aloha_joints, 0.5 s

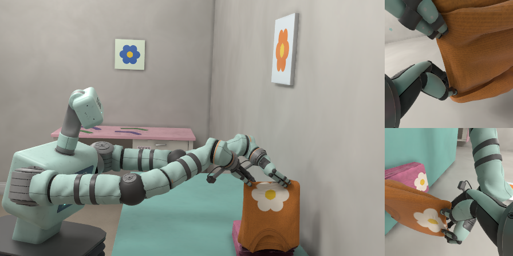R joints 107 18 -45 49 95 -60 -56, 723 126 276, 75 18 -64, -21 98 3, 0, tips 21 40 103, 13 51 104, 3 38 105. L joints 97 37 -33 45 83 -57 -57, 836 163 274, 78 18 -59, -28 96 -8, 1, tips 11 -26 104, 18 -39 105, 3 -40 107. Torso joints 133. Base. Camera 874 -1302 656, -24 96 -14, 97 25 4
[1.688, 0.642, -0.577, 0.794, 1.453, -0.996, -0.990, 0.01, 0.011, -0.026, 0.104, 0.018, -0.039, 0.105, 0.003, -0.040, 0.107, 1.860, 0.314, -0.784, 0.849, 1.664, -1.038, -0.980, 0.00, 0.021, 0.040, 0.103, 0.013, 0.051, 0.104, 0.003, 0.038, 0.105, 0.133, 0.000, 0.000, 0.000]

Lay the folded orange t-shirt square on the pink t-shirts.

[1.674, 0.693, -0.574, 0.789, 1.508, -1.137, -0.904, 0.00, 0.018, -0.064, 0.084, 0.013, -0.015, 0.089, 0.005, -0.025, 0.097, 1.874, 0.235, -0.852, 0.842, 1.530, -0.965, -0.847, 0.00, 0.018, 0.069, 0.083, 0.017, 0.032, 0.095, 0.005, 0.026, 0.097, 0.133, 0.000, 0.000, 0.000]
